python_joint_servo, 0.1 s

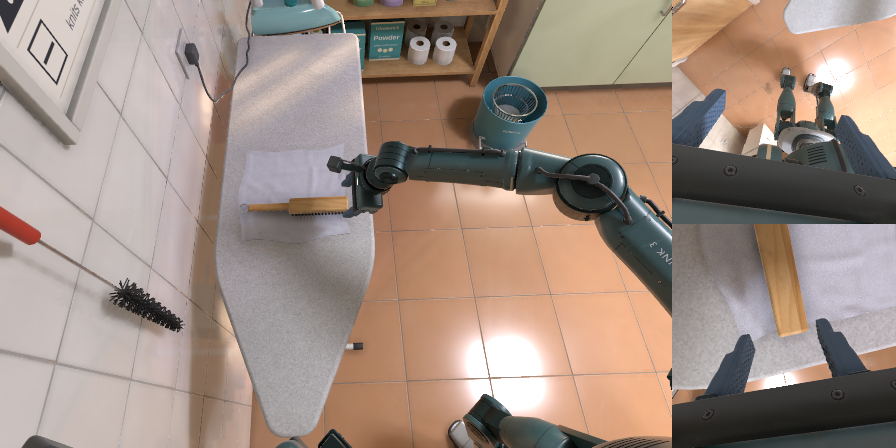R joints 94 20 -119 49 108 -47 -21, 699 -188 960, 40 13 -91, 69 -69 20, 62. L joints 164 23 -137 65 -31 115 -153, 387 229 1435, 0 0 -100, 0 -100 0, 110. Torso joints 450. Camera 394 153 1753, 32 -31 -90, -73 -68 -2
right.servo_j([1.635, 0.353, -2.069, 0.861, 1.877, -0.828, -0.363])
right.gripper.move(0.062)
left.servo_j([2.857, 0.402, -2.384, 1.130, -0.541, 2.011, -2.678])
left.gripper.move(0.110)
torso.move(0.450)

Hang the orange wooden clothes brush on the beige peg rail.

right.servo_j([1.633, 0.351, -2.069, 0.856, 1.877, -0.827, -0.363])
